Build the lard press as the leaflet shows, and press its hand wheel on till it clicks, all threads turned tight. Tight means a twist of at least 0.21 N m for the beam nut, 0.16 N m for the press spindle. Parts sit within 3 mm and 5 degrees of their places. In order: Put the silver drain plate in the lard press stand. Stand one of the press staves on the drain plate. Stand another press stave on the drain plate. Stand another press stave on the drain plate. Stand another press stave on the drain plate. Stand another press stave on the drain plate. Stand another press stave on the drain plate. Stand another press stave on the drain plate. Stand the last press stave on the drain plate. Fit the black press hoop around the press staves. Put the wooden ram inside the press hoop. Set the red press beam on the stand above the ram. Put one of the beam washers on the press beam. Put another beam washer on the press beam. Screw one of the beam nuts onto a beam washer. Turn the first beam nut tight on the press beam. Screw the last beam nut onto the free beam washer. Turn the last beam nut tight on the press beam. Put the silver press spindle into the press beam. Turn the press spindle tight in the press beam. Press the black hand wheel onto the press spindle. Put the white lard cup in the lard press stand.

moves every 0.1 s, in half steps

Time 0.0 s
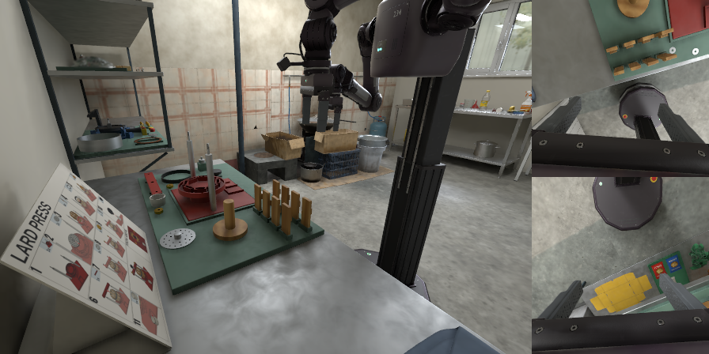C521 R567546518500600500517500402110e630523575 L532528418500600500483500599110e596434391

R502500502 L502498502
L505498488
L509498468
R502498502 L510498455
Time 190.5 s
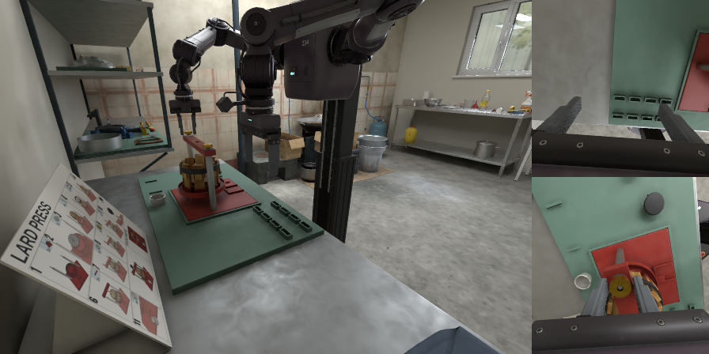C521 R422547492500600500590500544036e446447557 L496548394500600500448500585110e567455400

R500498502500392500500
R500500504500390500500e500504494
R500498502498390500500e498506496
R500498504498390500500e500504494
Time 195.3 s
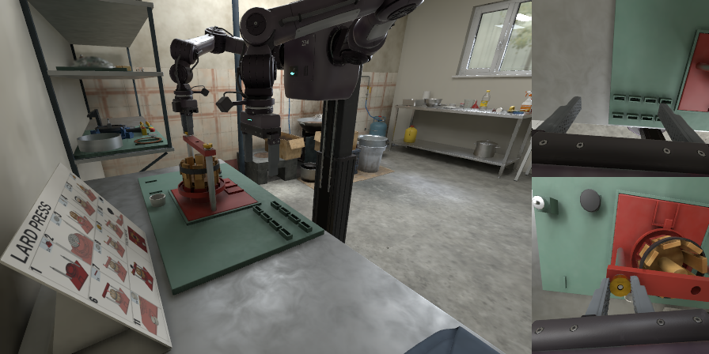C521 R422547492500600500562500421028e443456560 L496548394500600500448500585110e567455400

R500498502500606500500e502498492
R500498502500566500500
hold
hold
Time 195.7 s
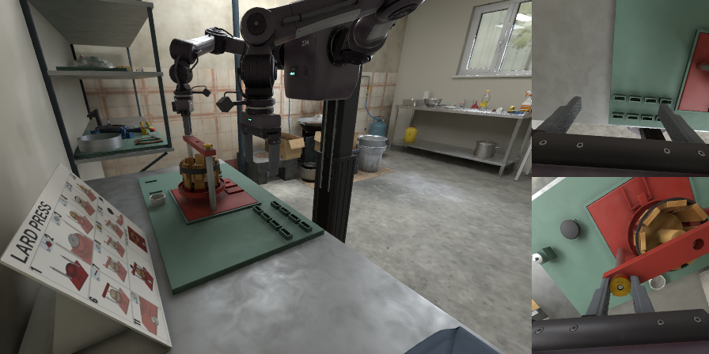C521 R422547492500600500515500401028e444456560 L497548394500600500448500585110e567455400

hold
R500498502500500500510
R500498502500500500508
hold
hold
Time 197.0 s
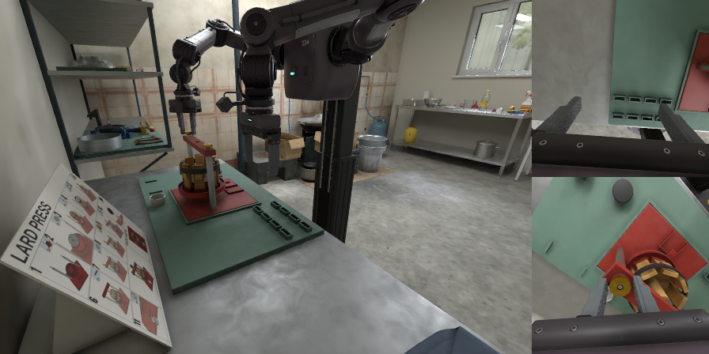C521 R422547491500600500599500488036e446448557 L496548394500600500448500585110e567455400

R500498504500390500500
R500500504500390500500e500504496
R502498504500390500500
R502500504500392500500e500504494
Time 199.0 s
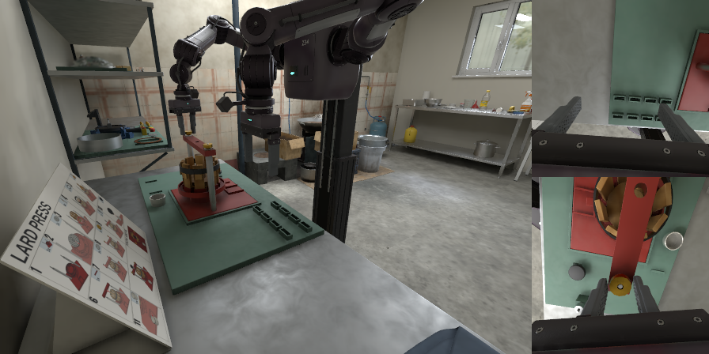C521 R422547492500600500437500422036e447445556 L496548394500600500448500585110e567455400

hold
hold
hold
hold
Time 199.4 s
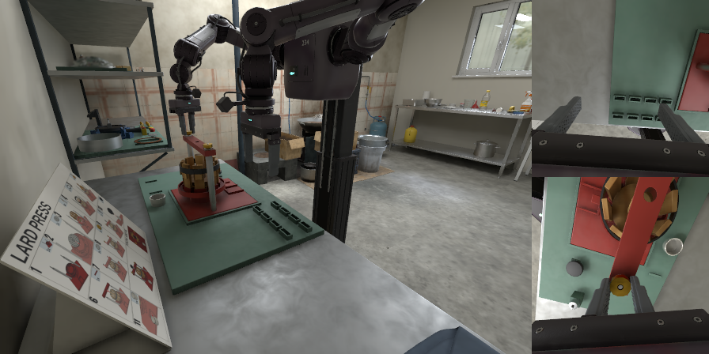C521 R422546491500600500441500419028e447445556 L497548394500600500448500585110e567455400

R500500504500526500500
R500500504500570500500
R500500504498600500500
R500500504498608500500
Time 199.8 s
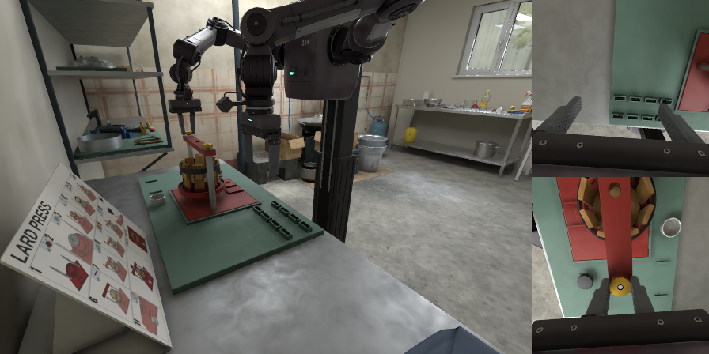C521 R422546491500600500411500454028e446448558 L497548394500600500448500585110e567455400

R502500504500610500500
R502500504500610500500
R502500504500610500500
R502500504500610500500e498514496
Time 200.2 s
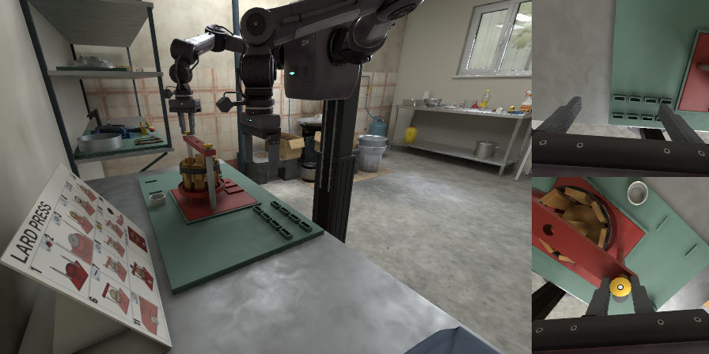C521 R422546491500600500407500536028e444454559 L496548394500600500448500585110e567455400

R502500504500610500500e502500492
R502500504500608500500e502498492
R502500504500608500500e500504494
R502500504500610500500e500506492
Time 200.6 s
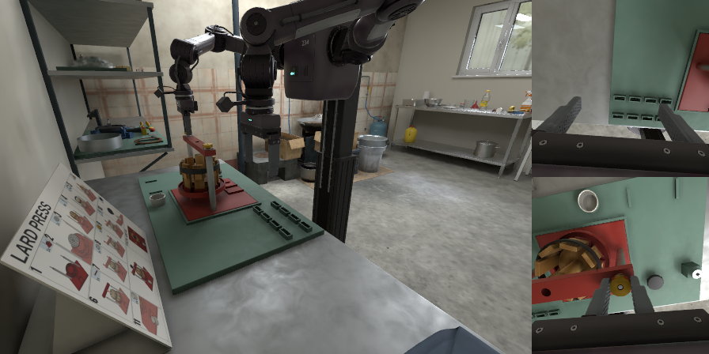C521 R422547491500600500464500593028e444454560 L496548394500600500448500585110e567455400

R502500504500612500500e500506492
R502500504500610500500e502500490
R502500502500610500500
R502500502500610500500e500506494
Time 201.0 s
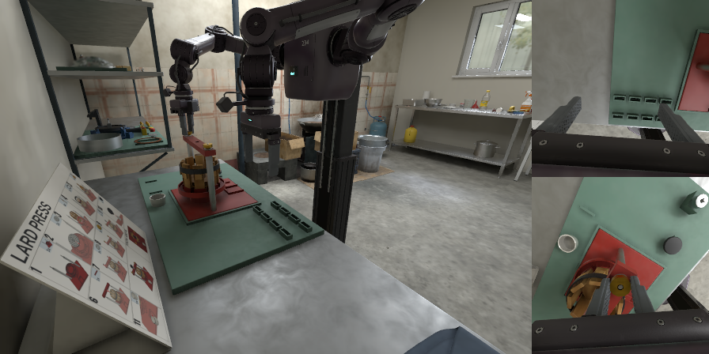C521 R422547492500600500547500588028e444455560 L497548394500600500448500585110e567455400

R502500502500610500500e502498490
R502500502500608500500e502498490
R502500502500608500500e500506494
R502500502500610500500e502500490
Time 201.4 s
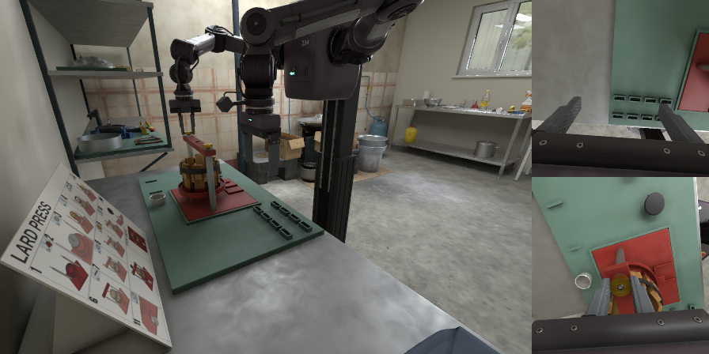C521 R422547492500600500597500524028e444455559 L496548394500600500448500585110e567455400

R502500502498612500500
R502500502498610500500e500504494
R502500502500610500500
R502500502500610500500e502500490
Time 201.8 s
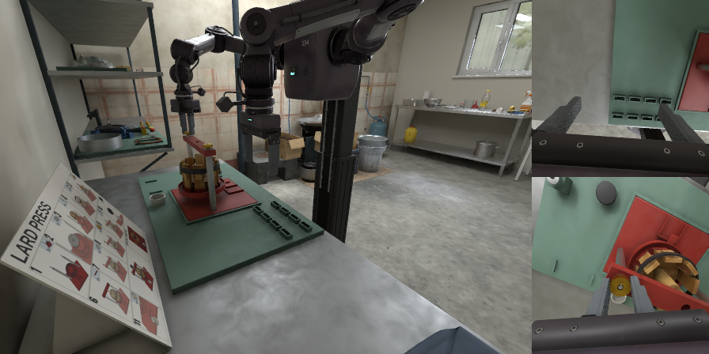C521 R422547492500600500582500443028e444455560 L497548394500600500448500585110e567455400

R502500502500610500500
R500500502500610500500e498514494
R500500502498584500500
R500500502498540500500
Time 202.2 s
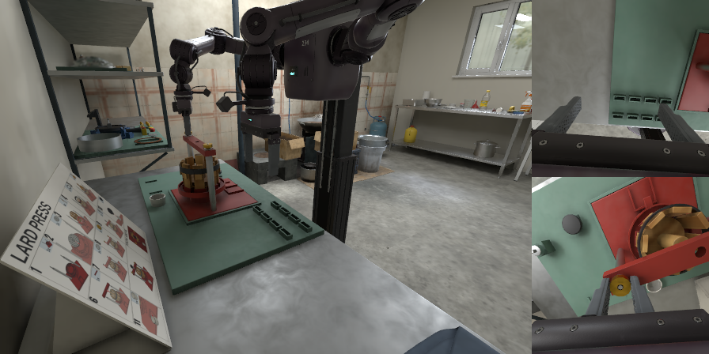C521 R422547492500600500519500402028e443457560 L497548394500600500448500585110e567455400

hold
hold
R500500502500500500510
R500500502500500500508
hold
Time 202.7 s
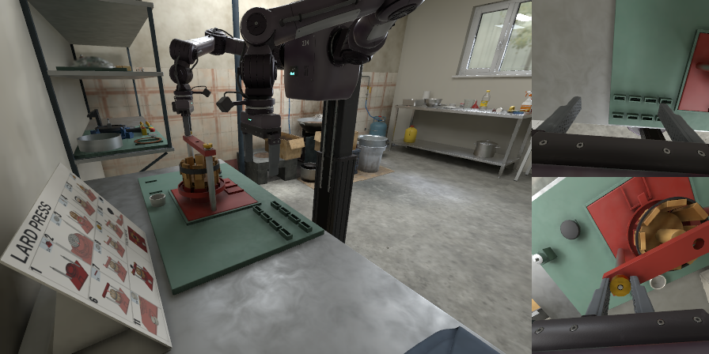C521 R422547492500600500515500401032e443457560 L497548394500600500448500585110e567455400

hold
R502498504500490500500
R504498504498452500500
R504498504498412500500
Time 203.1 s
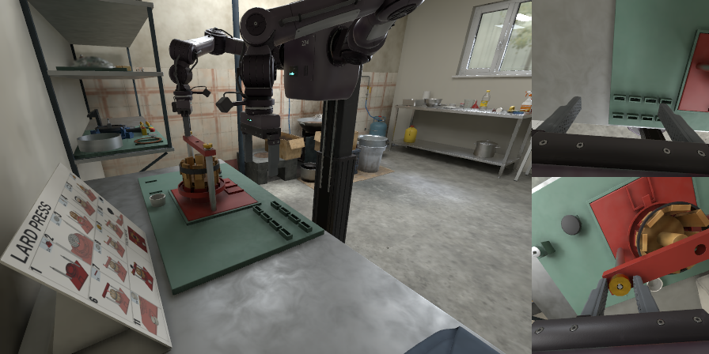C521 R422547491500600500530500405036e443457560 L496548394500600500448500585110e567455400

R502498504500394500500e507476484
R500498502500392502500
R500498502500390502500
R502500504500390500500
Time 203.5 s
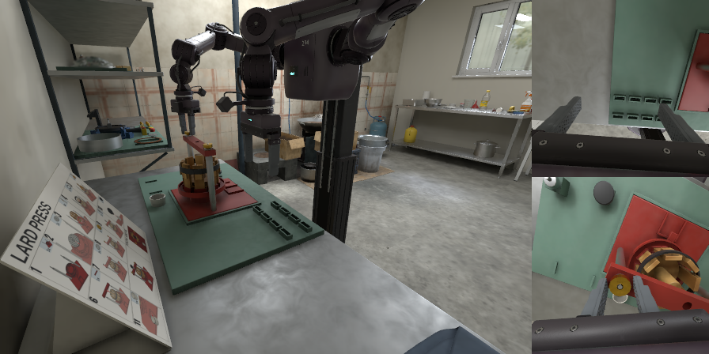C521 R422547491500600500591500458036e445451559 L497548394500600500448500585110e567455400

R502498504500390500500e509476482
R502498504500390500500
R500498504500390500500e504496490
R500500504500392500500e498510494
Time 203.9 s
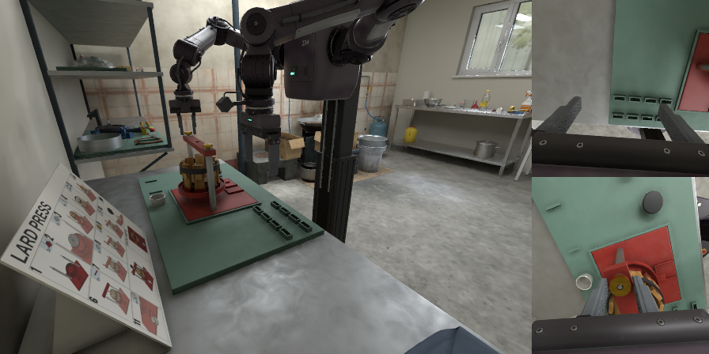C521 R422547492500600500591500541036e446447557 L497548394500600500448500585110e567455400

R500500502500392500500e498508494
R500498502500390500500
R502498504500390500500e500504494
R502498504498390500500
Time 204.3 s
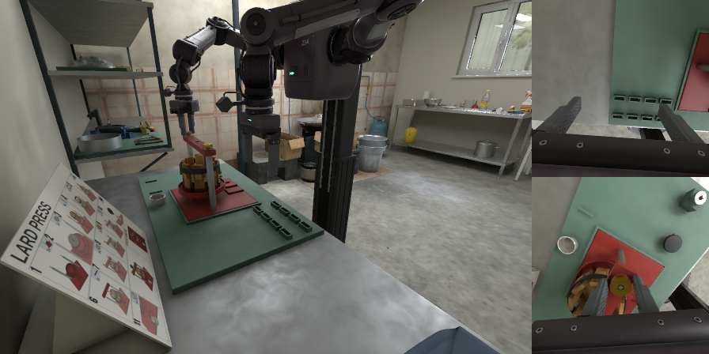C521 R422547491500600500531500595036e446447557 L496548394500600500448500585110e567455400

R502500504498390500500e500504494
R502498502500390502500e500508494
R502500504500390502500
R500500504500390500500e500504494
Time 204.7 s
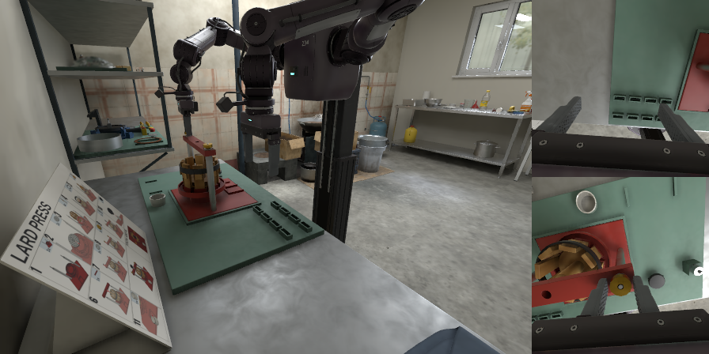C521 R422547492500600500449500586036e446447557 L497548394500600500448500585110e567455400

R500498502500390500500
R502500504500392500500e500504492
R502498504500392500500e496514496
R502498504500390500500
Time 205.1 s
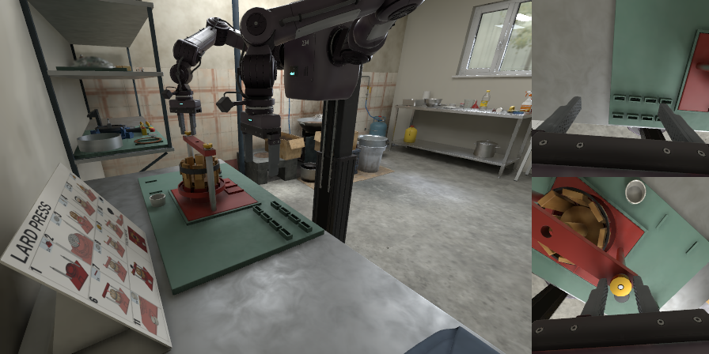C521 R422547492500600500402500519036e446448557 L497548394500600500448500585110e567455400

R500498502500390500500e502500492
R500498502500390500500e500504492
R502500504500390500500e500504494
R502500504500398500464
